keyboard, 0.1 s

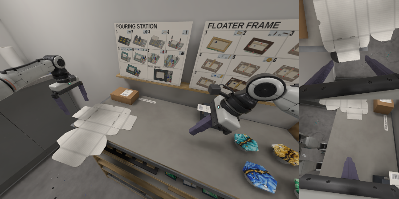R 184 353 264, -39 91 16, 38 0 92, 0. L -445 387 480, 0 100 0, -27 0 -96, 128. Base. Head 16 35. Camera 1292, 0 58 81, 100 0 0

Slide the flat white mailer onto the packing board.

L> d1 f6
